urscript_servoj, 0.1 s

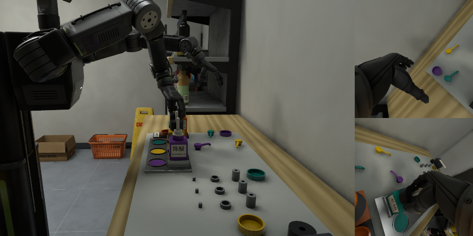R joints 121 -8 -132 93 106 -81 150, 478 -9 994, 0 0 -100, 40 -91 0, 47, tips 13 9 104, 20 68 105, 5 68 106, -9 35 47, -18 35 42. L joints 110 31 -112 76 95 -48 23, 662 132 1092, 1 0 -100, -92 40 -1, 81, tips 13 10 103, 18 -89 104, 3 -90 105, -11 -90 102, -24 -88 86. Torso joints 749. Base. Camera 275 -942 1217, 21 95 -24, 98 -22 0
servoj([2.1111, -0.1449, -2.2981, 1.6169, 1.8492, -1.4058, 2.6243]) # right
rq_move(107) # right
set_thumb([0.013, 0.009, 0.104]) # right
set_index([0.020, 0.068, 0.105]) # right
set_middle([0.005, 0.068, 0.106]) # right
set_ring([-0.009, 0.035, 0.047]) # right
set_little([-0.018, 0.035, 0.042]) # right
servoj([1.9204, 0.5471, -1.9555, 1.3266, 1.6636, -0.8428, 0.3996]) # left
rq_move(0) # left
set_thumb([0.013, 0.010, 0.103]) # left
set_index([0.018, -0.089, 0.104]) # left
set_middle([0.003, -0.090, 0.105]) # left
set_ring([-0.011, -0.090, 0.102]) # left
set_little([-0.024, -0.088, 0.086]) # left
set_torso([0.749])
set_base([0.000, 0.000, 0.0000])

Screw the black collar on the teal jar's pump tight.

servoj([2.1127, -0.0341, -2.2516, 1.8013, 1.5651, -1.3166, 2.4607]) # right
rq_move(81) # right
set_thumb([0.013, 0.005, 0.104]) # right
set_index([0.020, 0.073, 0.105]) # right
set_middle([0.005, 0.073, 0.106]) # right
set_ring([-0.009, 0.035, 0.050]) # right
set_little([-0.018, 0.034, 0.045]) # right
servoj([1.9193, 0.5454, -1.9564, 1.3263, 1.6621, -0.8416, 0.4016]) # left
set_base([0.000, 0.000, 0.0002])
